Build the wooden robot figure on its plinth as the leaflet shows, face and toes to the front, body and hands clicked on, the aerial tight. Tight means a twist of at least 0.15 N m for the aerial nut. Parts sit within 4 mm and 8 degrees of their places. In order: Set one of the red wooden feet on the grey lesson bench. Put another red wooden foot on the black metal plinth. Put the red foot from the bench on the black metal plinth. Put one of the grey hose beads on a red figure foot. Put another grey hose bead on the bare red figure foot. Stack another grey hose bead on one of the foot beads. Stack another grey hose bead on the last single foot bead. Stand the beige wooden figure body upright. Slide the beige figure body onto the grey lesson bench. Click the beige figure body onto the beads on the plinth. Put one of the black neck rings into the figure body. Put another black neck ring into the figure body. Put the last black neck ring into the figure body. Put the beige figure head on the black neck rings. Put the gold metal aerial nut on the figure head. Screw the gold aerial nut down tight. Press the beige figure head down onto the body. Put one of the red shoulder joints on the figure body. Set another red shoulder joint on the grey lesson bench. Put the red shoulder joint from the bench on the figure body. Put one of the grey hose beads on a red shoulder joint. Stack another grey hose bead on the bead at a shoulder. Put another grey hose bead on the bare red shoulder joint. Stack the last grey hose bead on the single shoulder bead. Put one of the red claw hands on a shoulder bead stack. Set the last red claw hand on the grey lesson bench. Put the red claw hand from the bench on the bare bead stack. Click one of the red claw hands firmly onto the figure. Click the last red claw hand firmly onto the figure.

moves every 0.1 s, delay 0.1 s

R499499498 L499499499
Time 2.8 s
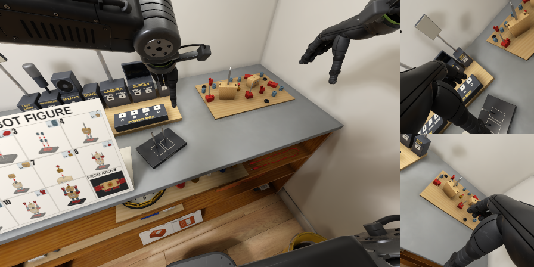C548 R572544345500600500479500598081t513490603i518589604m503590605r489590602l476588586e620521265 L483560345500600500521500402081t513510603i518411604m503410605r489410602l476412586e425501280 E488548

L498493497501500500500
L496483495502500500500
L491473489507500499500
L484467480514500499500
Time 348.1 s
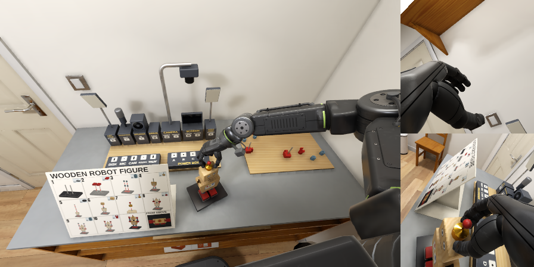C548 R510628331499597475401502512030t513518605i520561606m505560605r492534552l482534546e595555312 L392541314502559580526577442050t513492604i517429606m503430605r489429602l477428592e379570202 E488548

R496499497499439501500t500501500r500500502l500500501e450508524
R497500497499446500500l501499502e450501522
R498499498500456500500l501499502 Le500497500
R500499498500471500500
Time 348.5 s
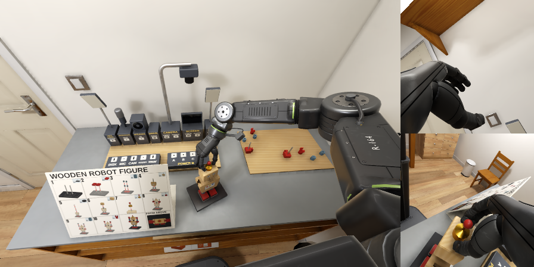C548 R510628330513597478415499447029t513518605i520561606m505560605r492534555l482533548e581559319 L392541314502560580526577442050t513492604i517429606m503430605r489429602l477428592e379570201 E488548

Rl500500501
hold
hold
hold
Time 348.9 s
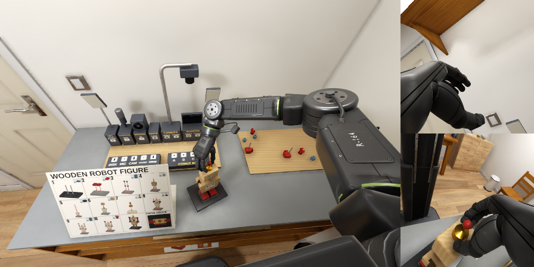C548 R510628330518597482431499427029t513519605i520561606m505560605r492534555l482533550e575559322 L392542314502559580526577442050t513492604i517429606m503430605r489429602l477428592e379570201 E488548

hold
Rt500504500i499494499m500497500
R501500498t500505500i499493499m500496500
Rt500505500i500494500m500496501
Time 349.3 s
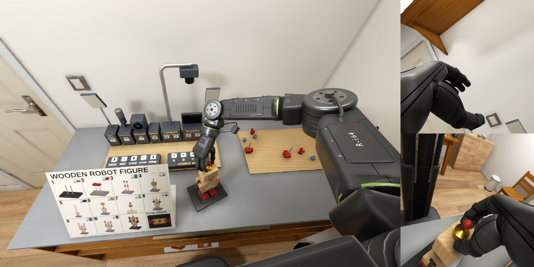C548 R510628330518597482431499427025t513521605i520558605m505559605r492534555l482533550e574559322 L392542314502559580526577442050t513492604i517429606m503430605r489429602l477428592e379570201 E488548

Rt499500500i500501500m500496500
R502500499500506500500t500499500i500501500m500495500e504497499
R502500500500514500500m500494500
R503500500500525500500t500504499i500497499m500499499
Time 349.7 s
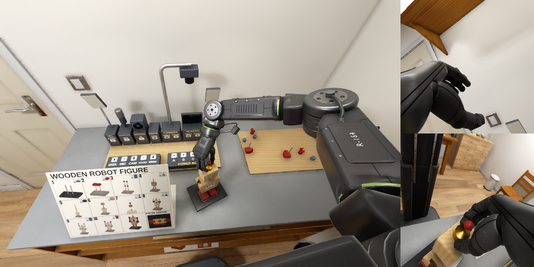C548 R510628330518597481429500429022t512521605i520557606m505554606r492534555l482533550e575559322 L392542314502559580526577442050t513492604i517429606m503430605r489429602l477428592e379570201 E488548

R503500500500533500500t501510498i499495499m500497498r500500499l500500499
R504500500500539500500t501515496i499493498m500495497r500500497l500500498e533495487
R503500499500541500500t502517495i499491498m500492497l501500498e533491486
R503500499500542501500t503518494i499490497m500491496l501500498
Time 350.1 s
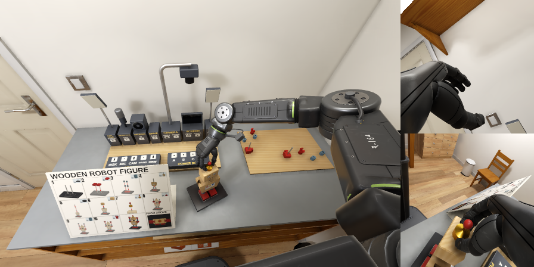C548 R510628330511597476409500460018t512524604i520555605m505554605r492534553l482533549e583558319 L392541314502559580526577442050t513492604i517429606m503430605r489429602l477428592e379570201 E488548

R503500499500542501500t503519494i499489497m499490496r500500498l501500498
R502500499500542501500t504521493r500500498l500500498
R502500499500542500500i498490497r500500498l500500498
R502500499501540500500r499500498l500500498
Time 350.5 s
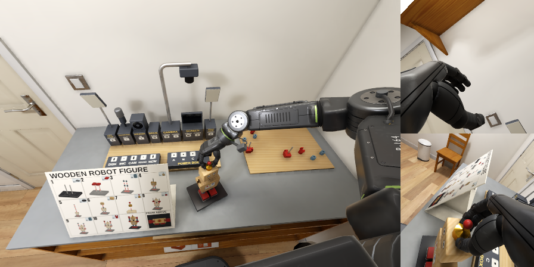C548 R510628330499597474400500506017t512524604i521554605m505553605r492534551l483533546e593554314 L392541314502559580526577442050t513492604i517429606m503430605r489429602l477428592e378569202 E488548

R502500498500538500500e509479494
R502500497500533501500r500501498l500501498e510492493
R501500497500528501500
R501500497500519501500
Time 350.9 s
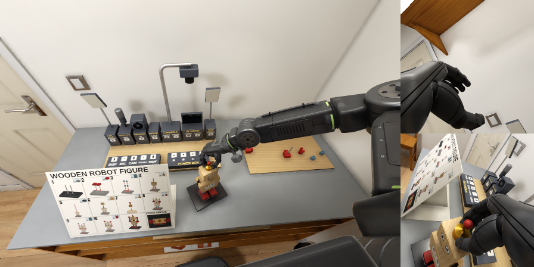C548 R510628330489597477412501547017t512524604i520554605m504553605r492534549l482533544e597548311 L392541314502559580526577442050t513492604i517429606m503430605r489429602l477428592e379569202 E488548

hold
Rr499501499l500501499
R500500500
R500500500500501500500t504517494i499491497m500494497
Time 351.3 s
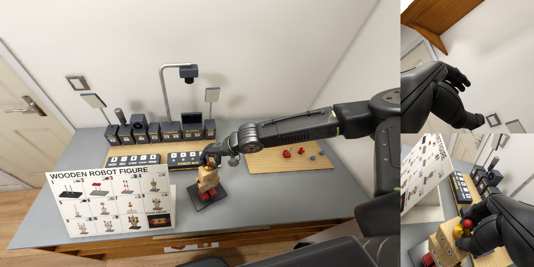C548 R510628330485597479418500557017t512524604i520554605m504553605r492535548l482534543e599551309 L392541314502559580526577442050t513492604i517429606m503430605r489429602l477428592e378569202 E488548

Rt504514496i499493498m500495498r500501499
hold
Rt503514496i498492498
Rt502514496
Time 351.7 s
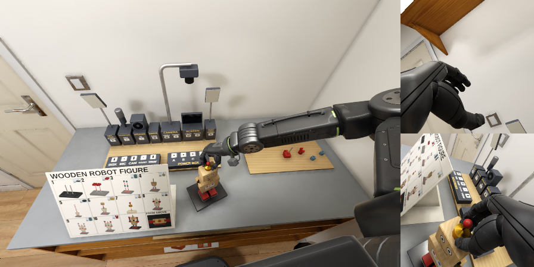C548 R510628330485597479419500558017t513524604i520555605m505553604r491536547l482535543e599551309 L392541314502559580526577442050t513492604i517429606m503430605r489429602l477428592e379569202 E488548

hold
hold
R501500498500504500500
R501500498500508500500
R501500498500514500500t502515495i499491497
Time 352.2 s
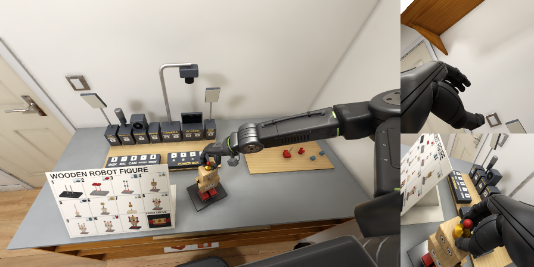C548 R510628330485597479420500560017t513524604i519555605m504553605r492536547l482535543e600551309 L392541314502559580526577442050t513492604i517429606m503430605r489429602l477428592e379569201 E488548

R501500498500519500500t502518494i499490497m500494498
R501500498501523500500t503520493i499489496m500493497
R501500498501524500500t503521493i499489496m500492497
R501500498501525500500
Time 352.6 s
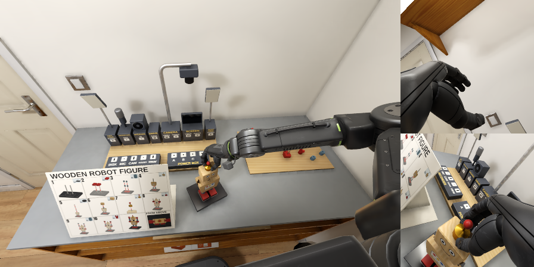C548 R510628330481597483434500575017t511524604i520555605m505553605r492536547l482535543e602557307 L392541314502559580526577442050t513492604i517429606m503430605r489429602l477428592e379569202 E488548

R501500499500525500500
R501500499500525500500e495513502
R500500498500524501500
R500499498501524501500
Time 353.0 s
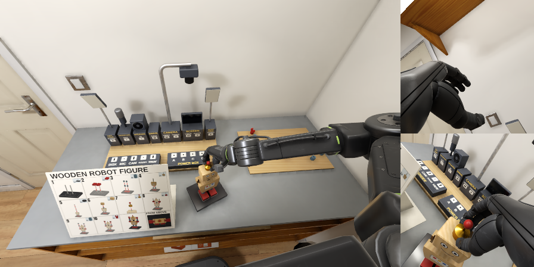C548 R510628330477597489457500590017t511524604i520554605m505553605r492536547l482535543e603563305 L392541314502559580526577442050t513492604i517429606m503430605r489429602l477428592e379569202 E488548

R500499497501524501500
R500499498500525500500t505520493i498489496
R500499498500524500500
R500500498500521500500
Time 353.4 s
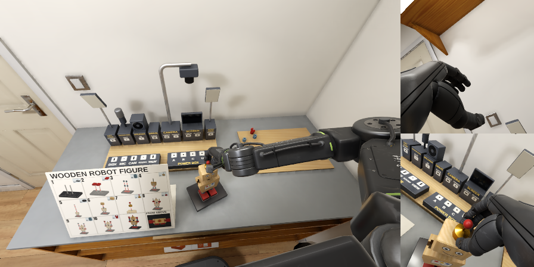C548 R510628330474597496484500599017t511524604i520555605m505553605r492536547l482535543e600567307 L392541314502559580526577442050t513492604i517429606m503430605r489429602l477428592e378569202 E488548

R500499498500516500500e486506508
R500499498500510500500
hold
Rt504517494i498490497m500494498
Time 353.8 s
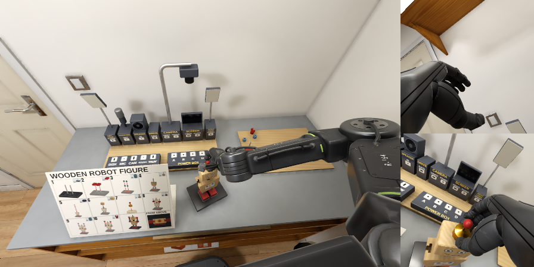C548 R510628330474597500501500600017t512524604i520555605m505553605r492536547l482535543e596570309 L392541314502559580526577442050t513492604i517429606m503430605r489429602l477428592e379569202 E488548

Rt504515495m500495498
Rt504517495m500494498
Rt504519493i499488496m500493497
R501499499500500498500t502510498i499494499m500496499
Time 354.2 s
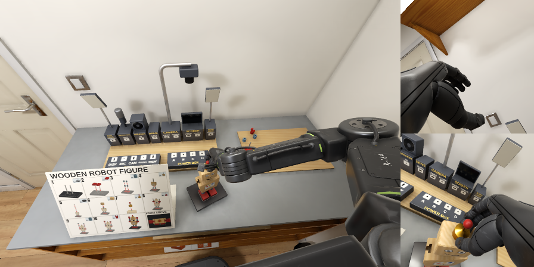C548 R510628330474597501502500600017t512524604i519555605m505553605r492536547l482535543e595570310 L392541314502559580526577442050t513492604i517429606m503430605r489429602l477428592e379569202 E488548

R500498499500499494500t499500500i499500500m500500501
R500497499500494492500t500499500i500501500m500501500e492490508
R500497499501485494500t500499500i500502500m500502500
R501498500501472497500t501498499i500502499m500502499
